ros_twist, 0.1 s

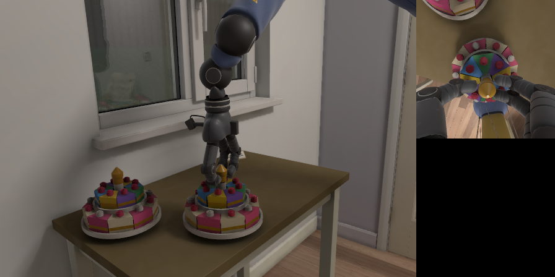R 758 3 126, 0 -4 -100, -21 -98 4, 30, tips 0 -27 158, 15 25 160, -15 25 160. Base. Camera 595 790 441, 23 -94 -25, -97 -23 -4

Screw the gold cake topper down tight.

twist: {linear: {x: 0.000, y: 0.000, z: 0.000}, angular: {x: 0.03, y: 0.01, z: 1.81}}
gripper: {position: 0.029}
thumb: {thumb_x: 0.000, thumb_y: 0.000, thumb_z: 0.000}
index: {index_x: 0.000, index_y: 0.000, index_z: 0.000}
middle: {middle_x: 0.000, middle_y: 0.000, middle_z: 0.000}
cmd_vel: {linear: {x: 0.000, y: 0.000}, angular: {z: 0.00}}
